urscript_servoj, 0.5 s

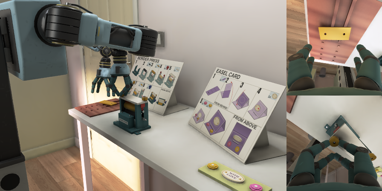R joints 76 3 -91 81 -99 93 -56, 407 48 147, -9 -9 -99, 70 -72 0, 17, tips 19 -16 130, 19 17 130, -19 4 127, -19 -5 127. L joints 94 51 -125 83 -75 68 -51, 466 326 86, -18 -4 -98, 24 -97 0, 109, tips 19 62 131, 19 -63 131, -19 -63 131, -19 63 131. Torso joints 819. Base. Camera -228 -994 479, 57 78 -27, 80 -60 -3
servoj([1.3317, 0.0593, -1.5822, 1.4207, -1.7333, 1.6179, -0.9721]) # right
rq_move(216) # right
set_thumb([0.019, -0.016, 0.130]) # right
set_index([0.019, 0.017, 0.130]) # right
set_middle([-0.019, 0.004, 0.127]) # right
set_ring([-0.019, -0.005, 0.127]) # right
servoj([1.6474, 0.8983, -2.1776, 1.4488, -1.3100, 1.1808, -0.8901]) # left
rq_move(7) # left
set_thumb([0.019, 0.062, 0.131]) # left
set_index([0.019, -0.063, 0.131]) # left
set_middle([-0.019, -0.063, 0.131]) # left
set_ring([-0.019, 0.063, 0.131]) # left
set_torso([0.819])
set_base([0.000, 0.000, 0.0000])

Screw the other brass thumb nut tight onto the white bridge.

servoj([1.2750, 0.0699, -1.5107, 1.4210, -1.7533, 1.6140, -0.3878]) # right
rq_move(249) # right
set_thumb([0.019, 0.013, 0.114]) # right
set_index([0.019, -0.025, 0.100]) # right
set_middle([-0.019, -0.026, 0.103]) # right
set_ring([-0.019, 0.025, 0.103]) # right
servoj([1.6462, 0.8957, -2.1769, 1.4450, -1.3084, 1.1816, -0.8915]) # left
set_middle([-0.019, -0.062, 0.131]) # left
set_ring([-0.019, 0.062, 0.131]) # left
set_base([0.000, 0.000, -0.0002])
